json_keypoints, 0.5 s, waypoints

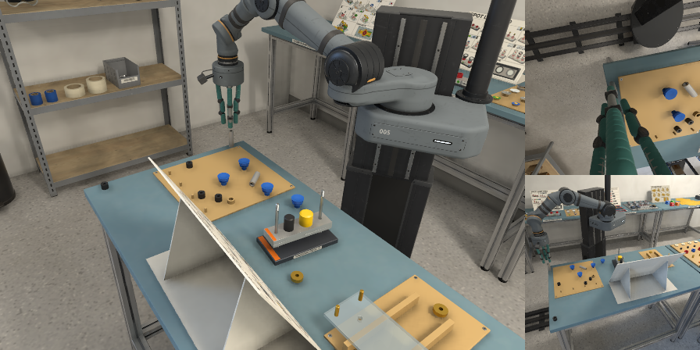R -50 -540 89, 0 1 -100, 1 100 1, 32. Base. Camera 1089 20 678, -79 -30 -54, -37 93 2
{"arm": {"points": [-50.7, -541.2, 209.0, -50.6, -566.4, 88.8, -50.2, -514.5, 89.2]}, "base": [0.0, 0.0, 0.000]}

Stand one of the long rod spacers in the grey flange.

{"arm": {"points": [-48.9, -535.4, 156.1, -49.4, -561.6, 36.1, -48.5, -509.7, 36.1]}}
